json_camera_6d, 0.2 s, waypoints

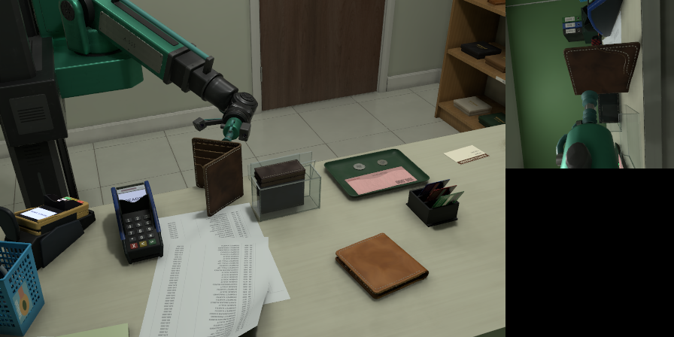R -60 -56 1250, -17 50 -85, -12 84 52, 40. Camera 696, -3 -85 -53
{"arm": {"position": [-0.060, -0.056, 1.250], "rotation": [-0.977, -0.195, 0.082, -0.124, 0.842, 0.525], "gripper": 0.040}}

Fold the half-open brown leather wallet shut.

{"arm": {"position": [-0.069, -0.051, 1.246], "rotation": [-0.964, -0.165, 0.210, -0.028, 0.845, 0.535], "gripper": 0.040}}
